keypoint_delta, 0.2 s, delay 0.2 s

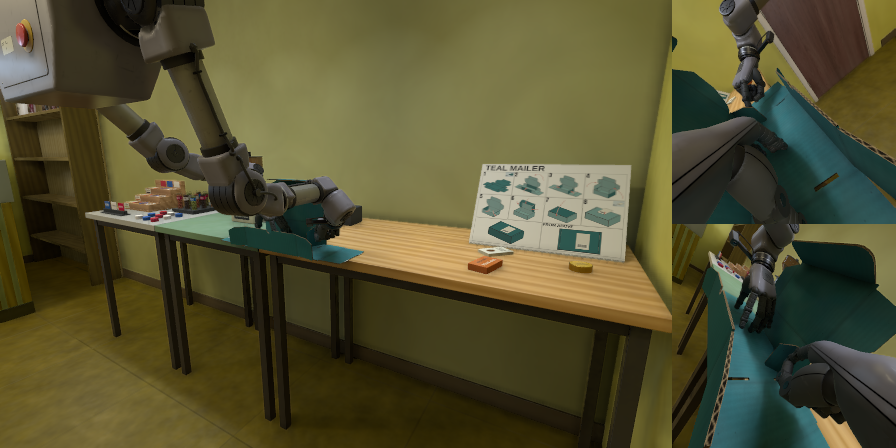R -47 312 1087, -7 95 29, -23 -30 93, 0, tips 33 78 95, 26 109 121, 5 40 64, -11 38 58, -27 37 55. L -247 316 1218, 6 100 4, -84 3 54, 96, tips 15 13 123, 25 -97 127, 5 -106 125, -16 -106 122, -40 -102 103. Base. Camera 1110, 0 21 98, 100 2 0

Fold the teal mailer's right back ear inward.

R477508525504500498508500499t500500500i500501500m500500500r500500500l500500500 L500513493495496501487504506t499499500i501489497m500498501r500501500l501500500 B500500500
